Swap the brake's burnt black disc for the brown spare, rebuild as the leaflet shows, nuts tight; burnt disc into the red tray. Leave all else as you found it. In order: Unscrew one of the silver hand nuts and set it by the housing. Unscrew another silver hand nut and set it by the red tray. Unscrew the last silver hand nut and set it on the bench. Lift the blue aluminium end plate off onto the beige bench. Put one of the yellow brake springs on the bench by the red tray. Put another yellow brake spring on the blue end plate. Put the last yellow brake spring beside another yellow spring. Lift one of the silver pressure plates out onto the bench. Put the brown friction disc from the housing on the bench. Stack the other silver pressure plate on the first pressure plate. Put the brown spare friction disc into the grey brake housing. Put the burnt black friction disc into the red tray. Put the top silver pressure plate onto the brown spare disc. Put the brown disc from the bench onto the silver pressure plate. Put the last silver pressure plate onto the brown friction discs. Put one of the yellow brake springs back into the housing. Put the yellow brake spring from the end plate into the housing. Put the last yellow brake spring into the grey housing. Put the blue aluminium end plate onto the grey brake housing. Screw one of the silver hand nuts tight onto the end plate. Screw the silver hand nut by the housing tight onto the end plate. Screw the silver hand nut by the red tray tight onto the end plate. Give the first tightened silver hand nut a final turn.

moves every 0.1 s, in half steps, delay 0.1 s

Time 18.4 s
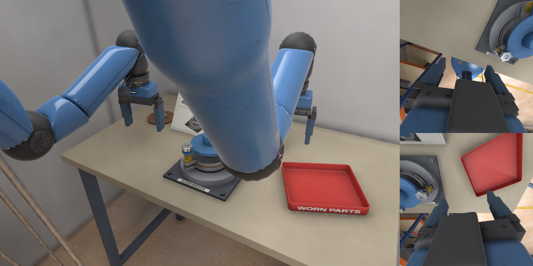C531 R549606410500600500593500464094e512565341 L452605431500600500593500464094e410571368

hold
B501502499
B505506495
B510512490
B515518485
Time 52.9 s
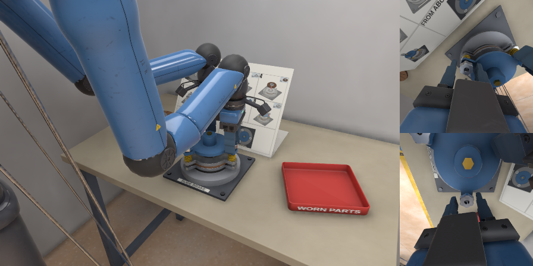C531 R515621424500600500546500589045e469577360 L500621453500600500503500400045e423566431

R500498500500618500500 L500498500500616500500
R500498500500618500500 L500498500500618500500
R500500500500616500500 L500500500500618500500
R500500500500616500500 L500500500500616500500
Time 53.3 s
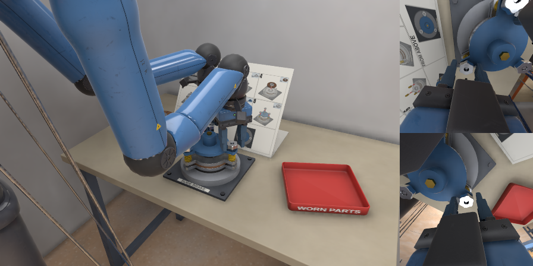C531 R515621424500600500598500519045e469577360 L500621453500600500424500435045e423566431

R500500500500614500460 L500500500500612500460
R500500500500592500460 L500500500500592500460
R498498499500564500460 L500500500500564500460
R498498499500532500500 L500498500500534500500
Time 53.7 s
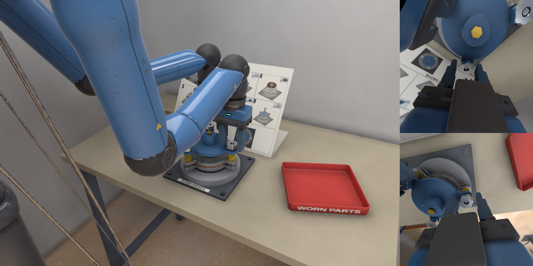C531 R515621424500600499585500448045e469577360 L500621453500600500400500503045e423566431

R500500500500510500466 L498498499500510500464
hold
hold
hold
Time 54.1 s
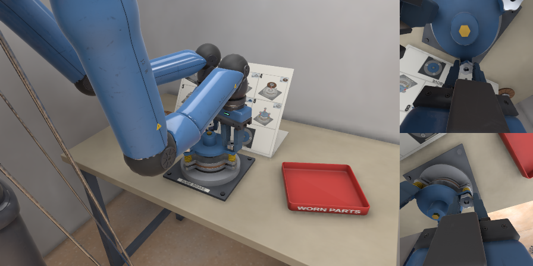C531 R515621424500600499572500431033e469577360 L500621453499600500403499525033e423566431

hold
R501500498500454500500 L500498500500454500500
R501500498500408500500 L500498500500408500500
R501500498500392500500 L500498500501392498500
R501500498500390500500 L500498500500392500500
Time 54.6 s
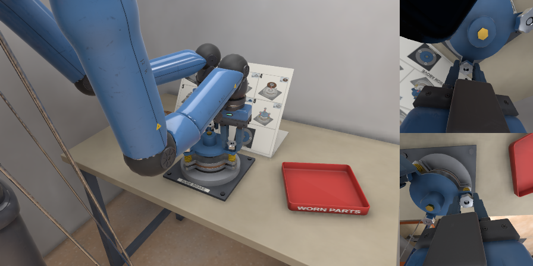C531 R515621424500600499595500468033e469577360 L499621453499600500402499480033e423566431

R501500498500390500500 L500498500500392500500
R501500498500392500500 L501498498501392498500
R500500500500392500500 L501498498500392500500
R500500500500392500500 L502498501500392500500
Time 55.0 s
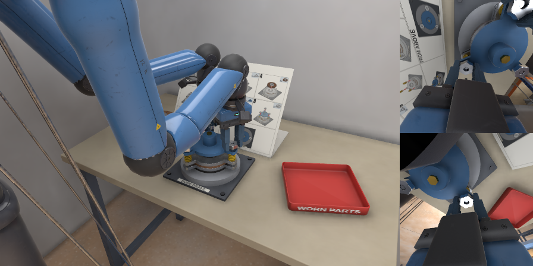C531 R515621424500600500587500549033e469577360 L499621453500600500448500415033e423566431

R501500498500392500500 L502498501500392500500
R501500498500392500500 L502498501500390500500
R501500498500390500500 L502498501500390500500
R501500498500390500500 L502498501500392500500
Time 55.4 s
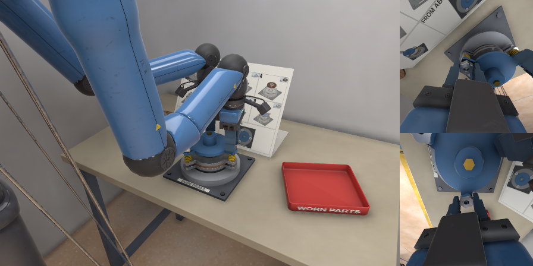C531 R515621424500600500523500597033e469577360 L499621453500600499528499404033e423566431

R501500498500392500500 L502498501500392500500
R501500498500400500513 L502498501500400500512
R501500498500438500500 L502498501500436500500
R501500498500478500500
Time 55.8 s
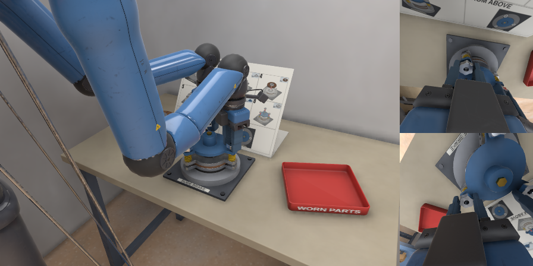C531 R515621424500600500450500586033e469577360 L499621453500600499586500449033e423566431

L501498503500496500500
hold
L500500500
R497498501500510500500 L500500500500510500500
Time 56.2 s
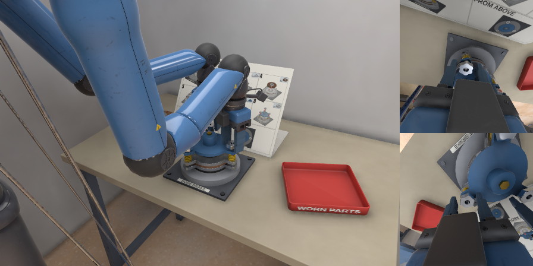C531 R515621424500600500446500584046e469577360 L500621453500600500588500453045e423566431

R498498499500550500500 L498500499500550500500
R500500500500594500500 L498500499500594500500
R500500500500614500500 L500500500500614500500
R500500500500616500500 L500500500500618500500
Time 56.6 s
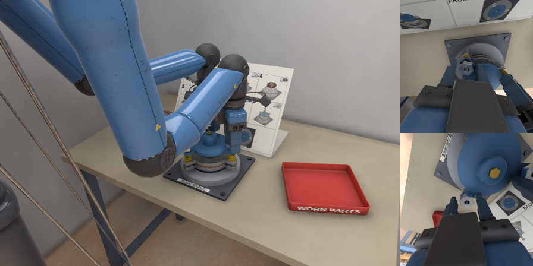C531 R515621424500600500492500600046e469577360 L500621453500600499556499417045e423566431

R500500500499618502500 L500500500500618500500
R500500500499618502500 L500500500501616498500
R500498500500618500500 L500498500501616498500
R500498500500618500500 L498498499502618501500
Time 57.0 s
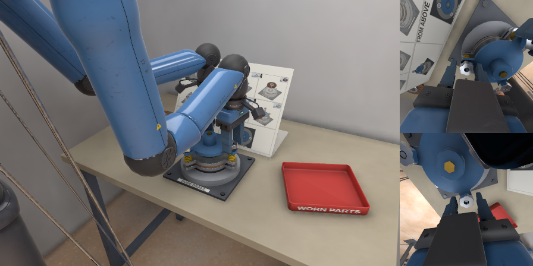C531 R515621424500600500573500568046e469577360 L500621454500600500471500404045e423566431

R498500499500616500500 L499498497502618501500
R500500500500616500500 L500500500500618500500
R500500500500618500500 L500500500500618500500
R500498500500614500460 L500500500500612500460
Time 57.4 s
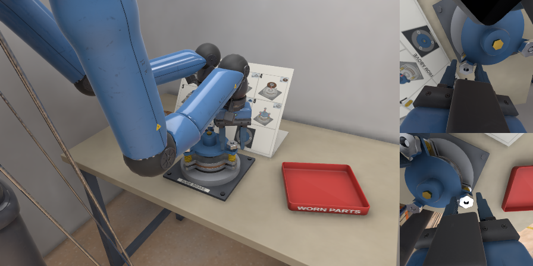C531 R515621424500600500599500486046e469577360 L500621453500600500407500463045e423566431

R500498500500592500460 L500500500500590500460
R500500500500562500460 L500500500500564500460
R498500499500532500500 L500498500500534500500
R498500499500510500460 L500498500500510500466
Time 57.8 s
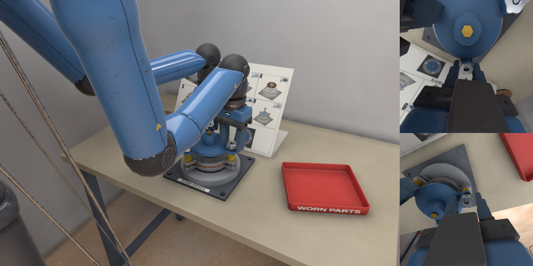C531 R515621424500600500573500432036e469577360 L500621453500600500403500523033e423566431

R501498498500502500467
hold
hold
hold
R501498498500454500500 L500498500500454500500
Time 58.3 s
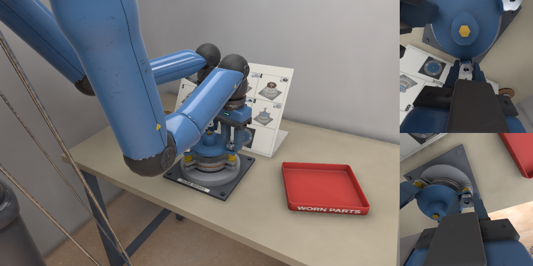C531 R515621424500600500572500430033e469577360 L500621453500600500403500525032e423566431

R501498498500410500500 L500498500500406500500
R501498498500396500500 L500498500500392500500
R501498498500394500500 L500498500500390500500
R501498498500392500500 L500498500500390500500
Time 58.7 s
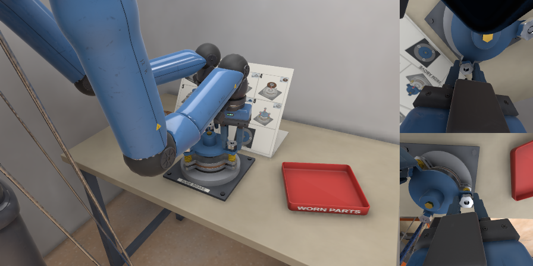C531 R515621424500600500597500476033e469577360 L499621453500600500405500470032e423566431

R501498498500392500500 L500498500500390500500
R501498498500392500500 L500498500500390500500
R501498498500392500500 L502498501500390500500
R501498498500394500500 L502498501500390500500
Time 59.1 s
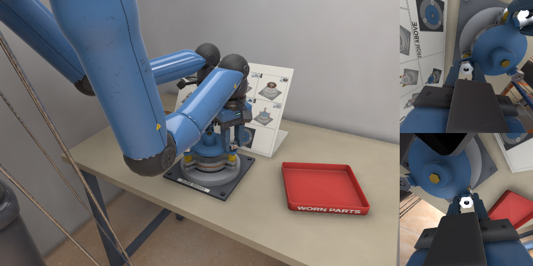C531 R515621424500600500584500554033e469577360 L499621453500600500459500409032e423566431

R501498498500394500500 L502498501500392500500
R501498498500392500500 L502498501500392500500
R501498498500400500500 L502498501500398500500
R501496498500440500500 L502494501500436500500
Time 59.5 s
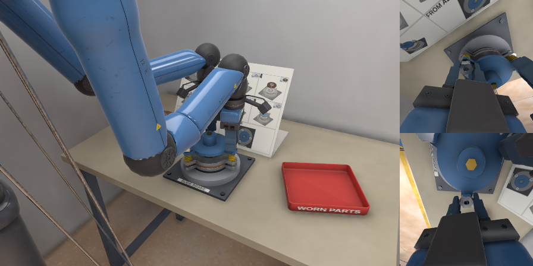C531 R515621424500600500519500598033e469577360 L499621453500600500540500408032e423566431

R500492500500478500500 L502492501
hold
L500496500
hold
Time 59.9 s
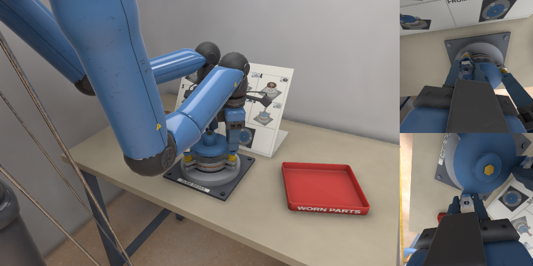C531 R515620424500600500492500600033e470577360 L500620453500600499564500423032e423566431

L500498500500500500500
L500500500
R500498500 L500498500
R500488500 L500490500
R501478498500506500500 L498480499
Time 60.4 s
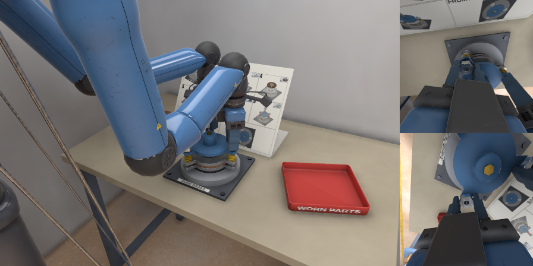C531 R515620424500600500492500600033e470577361 L500620453500600499564500423032e423566431

R507476497500528500500 L487476494500504500500
R514478500500554500500 L468480487500506500500
R525484497500576500500 L445488479500508500500
R538488496498592499500 L422498470502510501500
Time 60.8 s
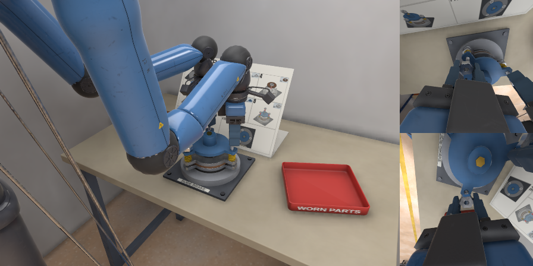C531 R517615424500600500514500599033e471577362 L497615452500600500562499422032e420567430

R545496495498602499500 L405514464500510500500
R550506496500608500500 L395530460499510502500
R553520495501610498500 L392546458499510502500
R553534495501608498500 L394558459500510500500
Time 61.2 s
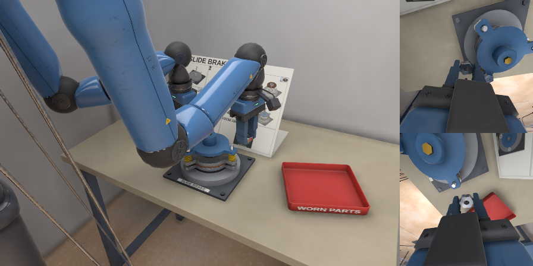C531 R525614423500600500571501570033e476576365 L480617446501600500557499418032e401575424

R548548495500604500500 L401568461500510500500
R540558497500598500500 L414570467500510500500
R532566499499584497500 L437570477499508502500
R520570498501568498500 L460568484499506502500
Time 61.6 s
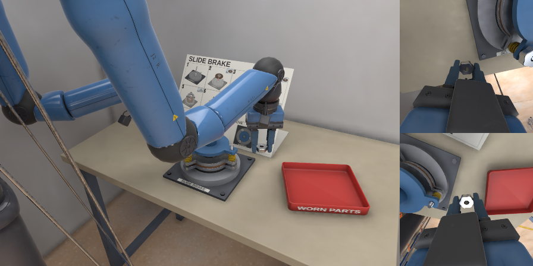C531 R537625422499600500599501488033e480575367 L455632436500600500550500413032e377578418

R510570499500538500500 L481562493500504500500
R503566499500512500500 L494550498
R500556500 L500530500
R498546499 L501512498
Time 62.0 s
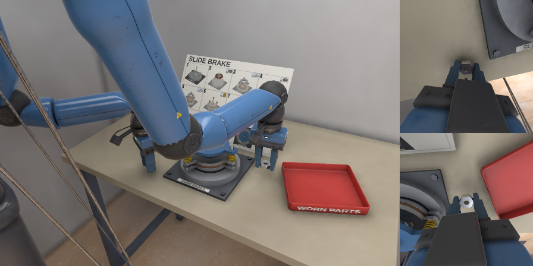C531 R540641422500600499590500457033e482574368 L450646434500600500547500412032e372578417

R497528501 L501504498
R497512501 L500500500
R500502500
hold
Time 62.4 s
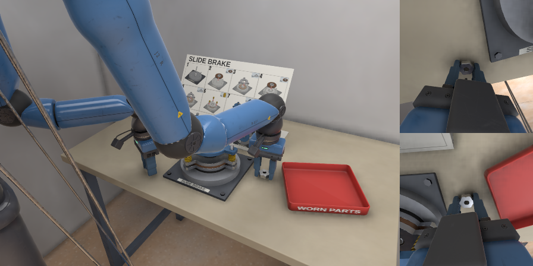C531 R540648422500600500590500457033e482574369 L450648434500600500547500412032e373578417

hold
hold
R498500499500500500512 L500500500500500500513
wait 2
R500500500
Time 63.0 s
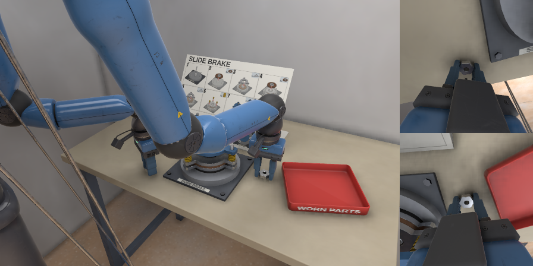C531 R540648422500600500590500457033e482574368 L450648434500600500547500412033e373578417

hold
hold
R500488500 L498490499
R500470500 L498474499
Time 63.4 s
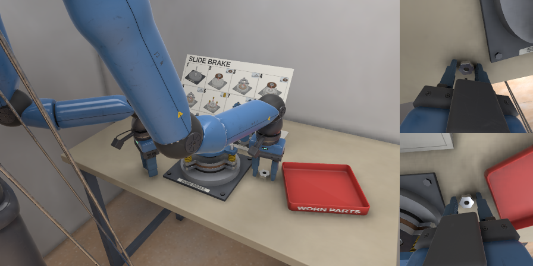C531 R540648422500600500590500457045e482574369 L450648434500600500547500412045e373578417

R500452500 L500458500500500500513
R498438499 L500448500
R493428493500516500500 L492440505
R480426483500544500500 L480434516
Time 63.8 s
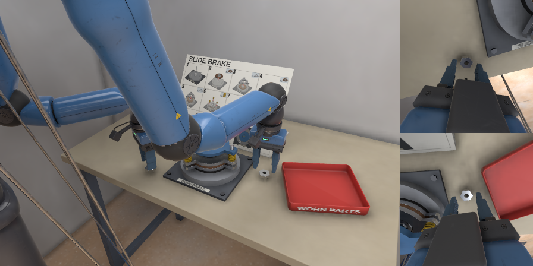C531 R540638422500600500590500457045e481574367 L450640434500600500547500412045e372578416

R458426469500570500500 L461434532
R433430453499590502500 L437438550
R415440451499600502500 L434446553
R407454460500604500500 L450456537
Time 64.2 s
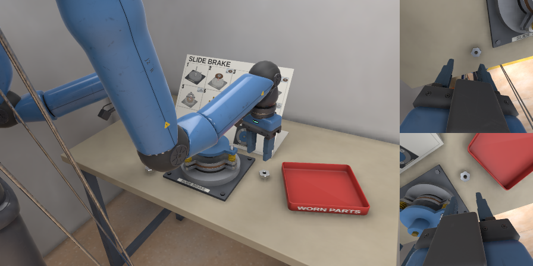C531 R531622415500600500560500420045e474577361 L442625441500600499547499412058e367578414

R407468472500604500500 L470468521
R411480487499600502500 L488486511
R418488503501598503500
R421494516501594503500
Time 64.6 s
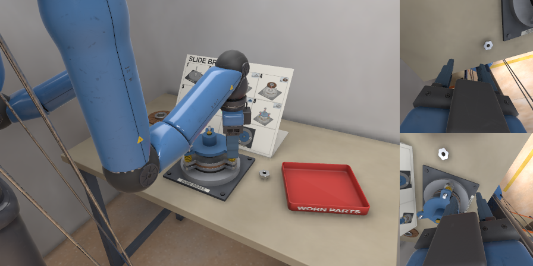C531 R511614409501600500487500401045e462578350 L434618447501600499547499412058e365577411

R423498529501590503500
R423502539499590502500 L500498500
R427508548499590502500
R434512553502588501500
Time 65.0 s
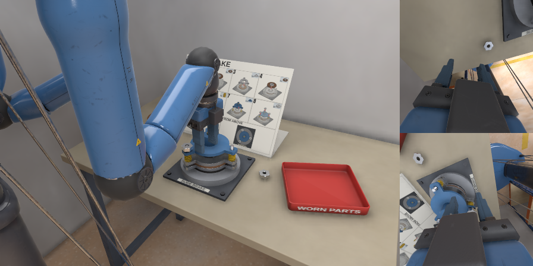C531 R494613415500600500426500432045e460578347 L434618447500600500547500412058e365577411

R450518546502582501500
R465524537502570501500
R483530520502540501500 L500500500
R496532507502514501500
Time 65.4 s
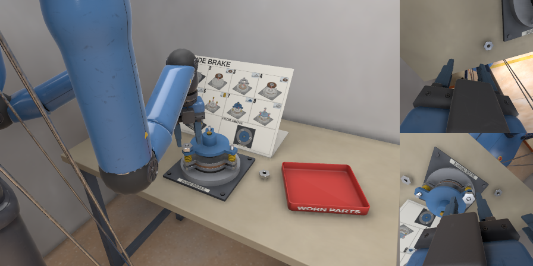C531 R483617425500600500401500486045e462578350 L434618447500600500547500412058e365577411

R500524500
R498512499
hold
R500502500
